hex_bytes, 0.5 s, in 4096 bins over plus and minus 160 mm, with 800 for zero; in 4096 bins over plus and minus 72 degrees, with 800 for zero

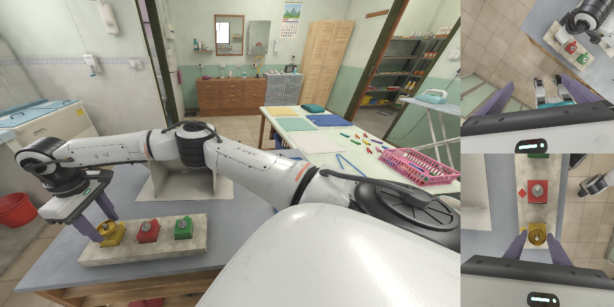R -370 437 252, 0 100 -1, -3 -1 -100, 55. L -348 146 45, 0 100 0, 62 0 78, 128. Base. Head -52 34. Camera 538, 0 57 82, 100 0 0

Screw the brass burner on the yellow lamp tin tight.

800800800800800800B48800800800800800800000800800800800800
